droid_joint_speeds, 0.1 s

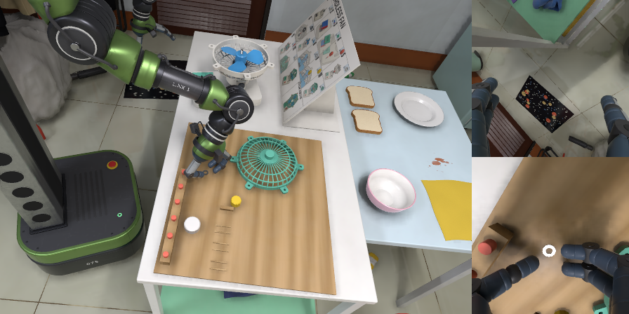R joints 18 15 53 -24 -100 -36, 437 -381 812, 1 0 -100, 94 35 1, 24, tips 0 -21 130, 12 20 130, -12 20 130. L joints 14 0 62 0 -80 1, 420 307 749, 37 11 -92, -89 -25 -39, 126, tips 0 75 145, 12 -74 147, -12 -74 147. Torso joints 806. Base. Camera 258 -885 1578, 28 55 -79, 94 -32 11

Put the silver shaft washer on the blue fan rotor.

[0.00, 0.03, -0.09, 0.00, 0.06, 0.02, 0.81, 0.000, 0.000, 0.000, 0.000, 0.000, 0.000, 0.000, 0.000, 0.000, 0.00, 0.00, 0.00, 0.00, 0.00, 0.00, 0.00, 0.000, 0.000, 0.000, 0.000, 0.000, 0.000, 0.000, 0.000, 0.000, 0.000, 0.000, 0.000, 0.00]
